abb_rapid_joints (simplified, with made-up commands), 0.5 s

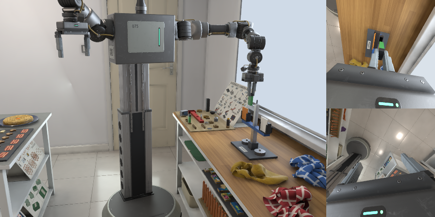R joints -28 138 27 110 -64 34 113, 460 -420 557, 0 0 -100, 48 -88 0, 110. L joints 101 76 -118 105 -72 -1 105, 398 538 307, -1 -1 -100, 23 97 -1, 13. Torso joints 932. Base. Camera 1603 -534 629, -89 38 -26, 40 92 0
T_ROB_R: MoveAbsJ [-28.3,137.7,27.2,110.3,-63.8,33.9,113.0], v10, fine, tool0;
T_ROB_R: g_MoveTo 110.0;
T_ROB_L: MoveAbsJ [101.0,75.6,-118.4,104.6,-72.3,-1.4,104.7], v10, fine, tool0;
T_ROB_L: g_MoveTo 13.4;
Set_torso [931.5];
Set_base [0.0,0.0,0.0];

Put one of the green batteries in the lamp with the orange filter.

T_ROB_L: MoveAbsJ [98.1,74.9,-118.9,103.1,-69.0,-2.4,103.7], v40, fine, tool0;
T_ROB_L: g_MoveTo 0.0;
Set_base [0.0,0.1,0.0];
